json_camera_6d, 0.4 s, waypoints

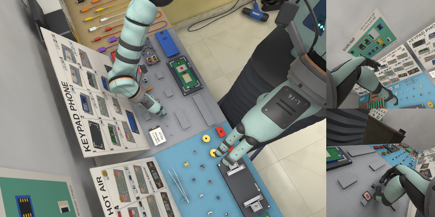R -15 -3 836, 25 13 96, 66 71 -26, 4, tips 15 28 90, 15 52 91, 5 36 62. L 123 36 342, 1 34 94, 71 -66 23, 81, tips 13 10 103, 18 -89 104, 3 -90 105. Base. Camera 799, -1 -34 -94
{"right": {"position": [-0.015, -0.003, 0.836], "rotation": [0.713, -0.696, -0.087, 0.657, 0.706, -0.264], "gripper": 0.004, "thumb": [0.015, 0.028, 0.090], "index": [0.015, 0.052, 0.091], "middle": [0.005, 0.036, 0.062]}, "left": {"position": [0.123, 0.036, 0.342], "rotation": [-0.701, -0.668, 0.250, 0.713, -0.663, 0.228], "gripper": 0.081, "thumb": [0.013, 0.010, 0.103], "index": [0.018, -0.089, 0.104], "middle": [0.003, -0.090, 0.105]}, "base": [0.000, 0.000, 0.000]}

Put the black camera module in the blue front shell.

{"right": {"position": [-0.007, -0.006, 0.844], "rotation": [0.713, -0.695, -0.087, 0.656, 0.706, -0.267], "gripper": 0.004, "thumb": [0.015, 0.027, 0.090], "index": [0.015, 0.052, 0.091], "middle": [0.005, 0.036, 0.062]}, "left": {"position": [0.123, 0.035, 0.343], "rotation": [-0.701, -0.668, 0.251, 0.713, -0.663, 0.227], "gripper": 0.081, "thumb": [0.013, 0.010, 0.103], "index": [0.018, -0.089, 0.104], "middle": [0.003, -0.090, 0.105]}, "base": [0.000, 0.000, 0.000]}
